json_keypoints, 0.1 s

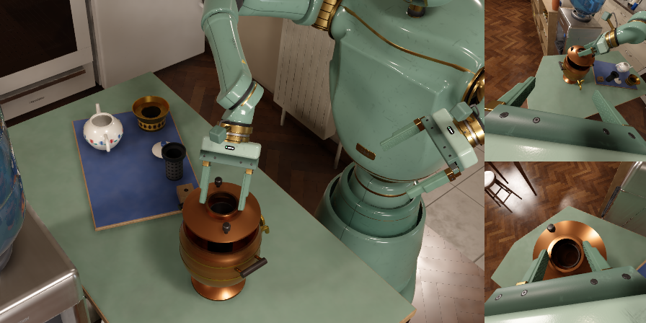R 657 -19 263, 51 34 -79, 57 -82 1, 66. L 442 217 389, 69 -45 -57, -53 -85 2, 110. Base. Camera 1227 534 1147, -53 -48 -70, -71 71 6
{"right": {"points": [595.5, -60.6, 357.6, 632.5, 16.0, 262.7, 681.1, -54.9, 263.3]}, "left": {"points": [359.1, 270.8, 457.2, 407.2, 161.9, 390.5, 476.5, 271.9, 387.6]}, "base": [0.0, 0.0, 0.000]}

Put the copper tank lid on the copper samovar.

{"right": {"points": [595.0, -60.5, 334.8, 634.9, 12.0, 240.0, 677.8, -50.6, 240.6]}, "left": {"points": [359.0, 270.7, 457.2, 407.1, 161.8, 390.6, 476.4, 271.7, 387.7]}, "base": [-0.1, 0.0, 0.000]}
